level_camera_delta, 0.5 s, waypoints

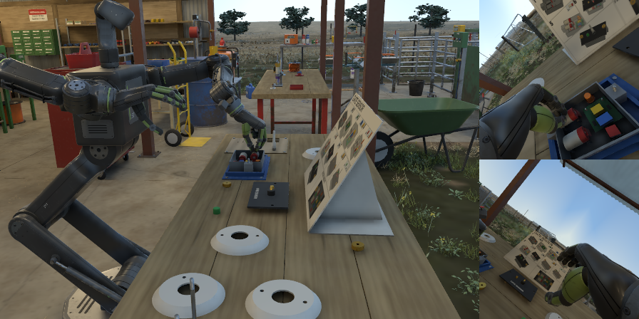R -181 216 1088, 69 71 11, 71 -70 10, 70, tips 15 5 125, 21 89 126, 4 89 125, -12 90 122, -27 91 108. L 42 405 1467, 4 100 -1, -99 4 13, 0, tips 15 -39 124, 24 -50 125, 7 -51 125, -10 -40 66, -21 -39 60. Base. Camera 460, -1 29 96, 100 3 0

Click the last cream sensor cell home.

R500500500500500500499t500500500i500500500m500500500r500500500l500500500 L498515500499500501501t501492498i499504499m499505498r500500497l501500497 B500500500
